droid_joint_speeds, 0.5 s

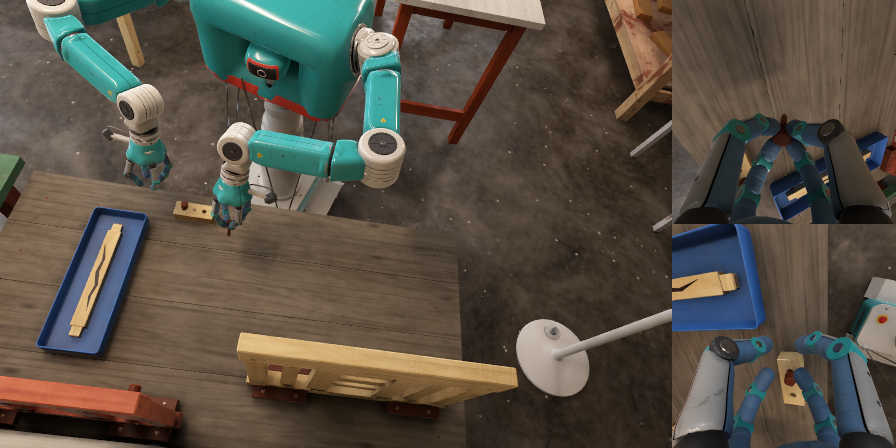R joints 91 44 -81 102 79 -77 -67, 505 -109 107, 26 2 -97, -80 56 -20, 32, tips 0 -23 123, 23 0 123, 0 22 123, -22 0 123. L joints 89 44 -77 103 70 -83 -48, 522 123 121, 37 4 -93, 56 79 26, 12, tips 0 12 123, 14 0 123, 0 -13 123, -11 0 123. Torso joints 336. Base. Camera 912 436 1026, -49 -8 -87, -40 90 14

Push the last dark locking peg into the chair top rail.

[0.05, -0.52, 0.06, -0.70, 0.41, -0.23, -0.48, 0.75, 0.000, 0.000, 0.000, 0.000, 0.000, 0.000, 0.000, 0.000, 0.000, 0.000, 0.000, 0.000, -0.12, 0.39, -0.05, 0.32, -0.44, 0.24, -0.14, 1.00, 0.000, 0.000, 0.000, 0.000, 0.000, 0.000, 0.000, 0.000, 0.000, 0.000, 0.000, 0.000, 0.000, 0.000, 0.000, 0.000]
